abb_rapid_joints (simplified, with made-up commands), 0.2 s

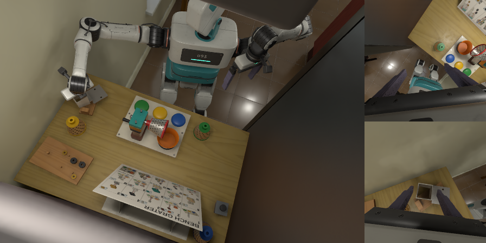R joints 142 69 -139 84 -91 114 -40, 349 -589 122, -34 -32 -88, -69 73 1, 79. L joints 160 25 -118 84 -30 107 -98, 340 140 359, 0 0 -100, 50 -87 0, 128. Torso joints 330. Base. Camera 923 -182 1171, -41 10 -91, -5 99 13
T_ROB_R: MoveAbsJ [141.6,69.2,-139.3,83.6,-91.3,114.4,-40.3], v10, fine, tool0;
T_ROB_R: g_MoveTo 79.1;
T_ROB_L: MoveAbsJ [160.1,24.9,-117.9,83.6,-30.3,106.5,-98.4], v10, fine, tool0;
T_ROB_L: g_MoveTo 128.0;
Set_torso [330.1];
Set_base [0.0,0.0,0.0];

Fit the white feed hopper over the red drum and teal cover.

T_ROB_R: MoveAbsJ [141.3,69.4,-139.3,83.9,-91.4,114.0,-40.1], v20, fine, tool0;
Set_base [0.1,0.0,0.0];
